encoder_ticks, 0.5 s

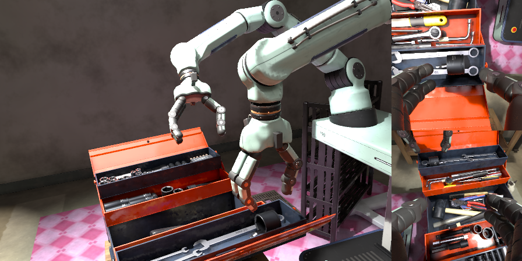R joints -13 49 -10 67 17 71 -23, 743 13 323, 10 71 -70, 99 -15 -1, 100, tips 0 -62 177, 15 60 178, -15 61 178. L joints 4 39 6 77 -48 79 -4, 674 288 252, -1 0 -100, -99 -12 1, 77, tips 0 50 177, 15 -49 178, -15 -49 178. Torso joints 466. Camera 970 856 618, -24 -92 -31, -96 27 -8
1901,2603,1934,2812,2247,2859,1785,100,0,-62,177,15,60,178,-15,61,178,2095,2492,2113,2923,1501,2951,1998,77,0,50,177,15,-49,178,-15,-49,178,466

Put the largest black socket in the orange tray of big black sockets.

1902,2602,1934,2813,2247,2859,1784,101,0,-62,177,15,60,178,-15,61,178,2122,2518,2126,2969,1498,2860,2061,40,0,31,177,15,-29,178,-15,-29,178,466
